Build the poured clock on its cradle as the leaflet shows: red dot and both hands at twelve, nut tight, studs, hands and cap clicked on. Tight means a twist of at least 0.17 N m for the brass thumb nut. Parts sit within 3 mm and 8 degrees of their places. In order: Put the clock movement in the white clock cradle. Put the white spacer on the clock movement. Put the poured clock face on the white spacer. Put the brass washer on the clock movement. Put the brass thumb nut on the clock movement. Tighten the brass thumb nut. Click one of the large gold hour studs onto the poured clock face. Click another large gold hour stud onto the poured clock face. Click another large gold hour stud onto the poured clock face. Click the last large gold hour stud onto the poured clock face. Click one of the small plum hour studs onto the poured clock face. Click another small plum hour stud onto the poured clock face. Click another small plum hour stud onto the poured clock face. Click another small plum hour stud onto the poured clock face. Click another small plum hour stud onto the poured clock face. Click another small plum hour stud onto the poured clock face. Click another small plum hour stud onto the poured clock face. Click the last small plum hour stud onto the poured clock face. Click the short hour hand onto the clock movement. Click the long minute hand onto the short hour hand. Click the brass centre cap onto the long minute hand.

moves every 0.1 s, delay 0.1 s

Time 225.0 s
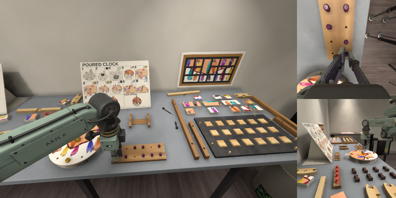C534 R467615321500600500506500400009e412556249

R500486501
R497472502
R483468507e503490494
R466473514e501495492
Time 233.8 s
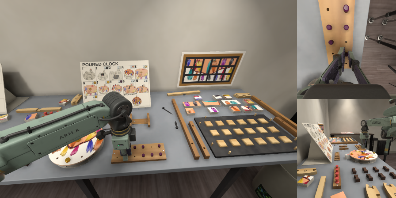C534 R476615321500600500506500400009e413554257

hold
hold
hold
R500488500e502493498
R498476501e503489496
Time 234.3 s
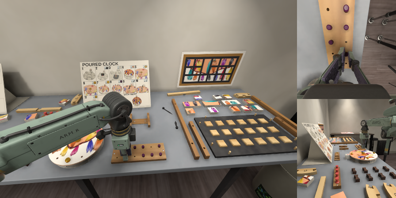C534 R476614321500600500506500400009e413553256

R486472507e502491494
R472476514e500498493
R461486520e498504494
R456495524e497508497
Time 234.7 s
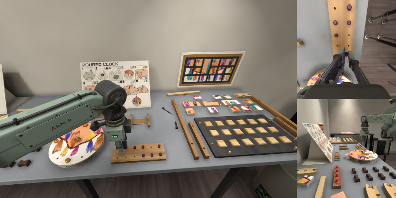C534 R469604325500600500506500400009e414552254

R453500525e497508500
R452501525e497509502
R452501524e498507504
R453501524e499506507
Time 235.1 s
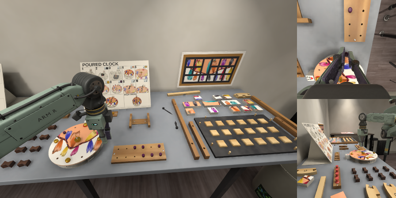C534 R449603335501600500506500400009e412556254

R453500525e500504510
R453501525e500505512
R453501525e501504515
R454501525e502504517
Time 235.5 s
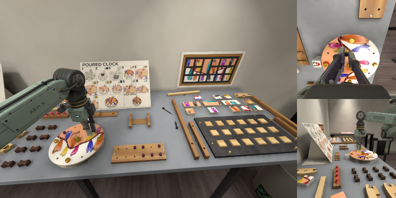C534 R430603346501600500506499400009e412558259

R453500525e503503520
R456501523e503504521
R468506517e502505516
R479511511
